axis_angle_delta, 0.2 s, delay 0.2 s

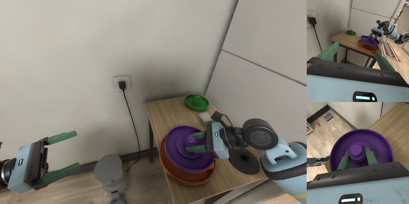R 474 -101 87, 15 76 -64, 98 -19 0, 43. L 366 273 161, 60 -80 -7, -80 -60 0, 110. Base. Camera 213 10 499, 76 9 -64, 12 -99 0

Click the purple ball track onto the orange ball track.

right position: 0.0 0.0 -1.1; gripper: 3.3
base: 0.0 0.0 0.0
